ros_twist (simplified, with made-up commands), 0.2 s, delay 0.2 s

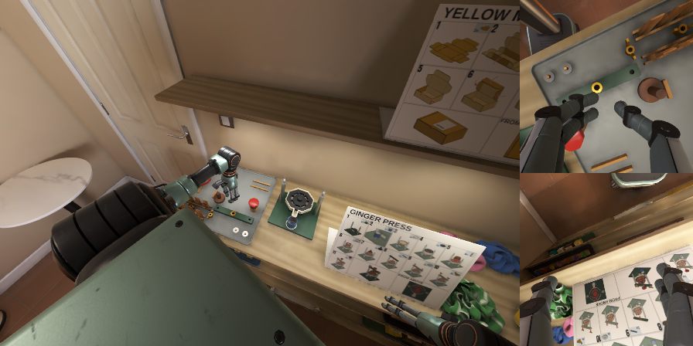R 420 -269 1036, 25 0 -97, 0 100 0, 126, tips 0 -75 146, 12 74 147, -12 74 147. L 378 485 995, -17 -1 -98, 12 99 -4, 20, tips 0 19 146, 12 -18 146, -12 -18 146. Base. Head 41 48. Camera 111 54 1705, 50 44 -74, 66 -75 0

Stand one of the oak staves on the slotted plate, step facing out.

right_twist: {linear: {x: 0.000, y: 0.000, z: 0.000}, angular: {x: 0.00, y: 0.00, z: 0.00}}
right_gripper: {position: 0.126}
right_thumb: {thumb_x: 0.000, thumb_y: 0.000, thumb_z: 0.000}
right_index: {index_x: 0.000, index_y: 0.000, index_z: 0.000}
right_middle: {middle_x: 0.000, middle_y: 0.000, middle_z: 0.000}
left_twist: {linear: {x: -0.008, y: 0.135, z: 0.037}, angular: {x: 0.01, y: 0.11, z: -0.42}}
left_gripper: {position: 0.020}
left_thumb: {thumb_x: 0.000, thumb_y: 0.000, thumb_z: 0.000}
left_index: {index_x: 0.000, index_y: 0.000, index_z: 0.000}
left_middle: {middle_x: 0.000, middle_y: 0.000, middle_z: 0.000}
cmd_vel: {linear: {x: 0.000, y: 0.000}, angular: {z: 0.00}}
head: {pan: 0.00, tilt: 0.00}
